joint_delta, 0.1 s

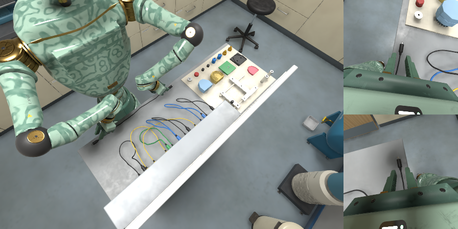R joints 90 21 -121 120 121 -127 59, 309 -206 43, 0 -61 -79, -100 0 0, 24. L joints 97 22 -130 123 115 -114 53, 307 232 44, 1 61 -79, 100 -1 1, 25. Torso joints 367. Base. Camera 718 -128 855, -29 31 -91, 67 75 4

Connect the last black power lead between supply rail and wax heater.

R489482453467509468520500 L486480457467509481513500 T501 B500500500
